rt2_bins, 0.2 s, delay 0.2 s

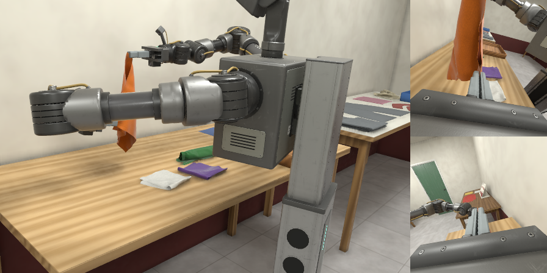R 554 -9 1234, 37 93 -3, 93 -37 0, 2. L 541 103 1013, -27 -94 -20, -96 27 0, 2. Base. Camera -280 1061 1346, 42 -86 -28, -89 -46 7

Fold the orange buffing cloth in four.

0 128 128 128 128 128 128 244 127 126 127 132 127 130 246 128 128 128
